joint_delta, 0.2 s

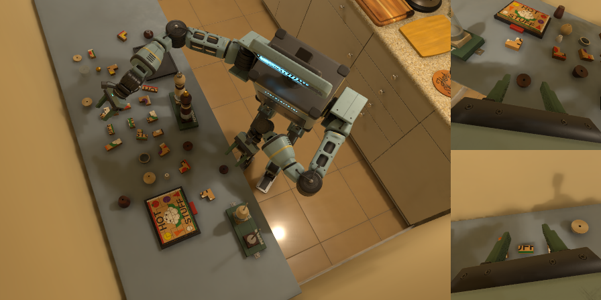R joints 131 75 -110 82 -119 43 45, 627 -629 138, 70 -31 -64, -40 -92 0, 65. L joints 103 12 -93 127 -154 99 93, 432 -45 82, 73 -22 -64, -29 -96 0, 62. Torso joints 409. Base. Camera 1072 183 1514, -41 -17 -90, -57 81 10

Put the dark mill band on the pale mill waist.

R469532508447532455443500 B500500500
